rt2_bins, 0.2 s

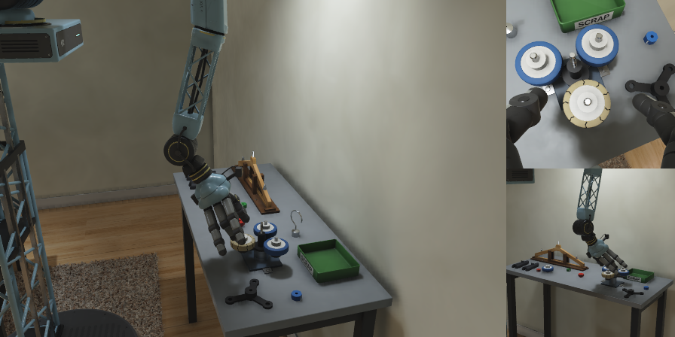R 611 -203 123, 55 -18 -81, -28 -96 3, 102, tips 0 -63 176, 30 124 157, 0 61 178, -30 125 157. Camera 448 -1281 743, 17 91 -38, 98 -18 1

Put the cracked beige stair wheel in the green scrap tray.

0 128 128 127 128 128 128 90 128 132 128 128 128 128 128 128 128 128 128 128
